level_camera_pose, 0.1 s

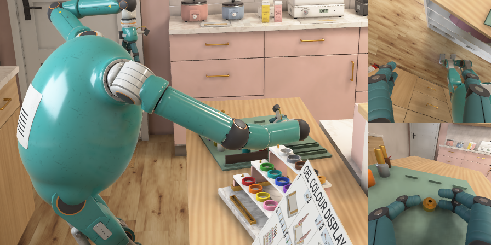R 271 726 1924, -33 26 91, 90 -19 38, 30, tips 0 -24 130, 12 23 131, -12 23 131. L -229 532 2169, 0 100 0, 42 0 -91, 126, tips 0 75 145, 12 -74 147, -12 -74 147. Base. Camera 750, -1 34 94, 100 4 0
R568682731467526591590481538030t500500500i500500500m500500500 L443633792500600500542500409126t500500500i500500500m500500500 B500500500

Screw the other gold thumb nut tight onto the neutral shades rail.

hold
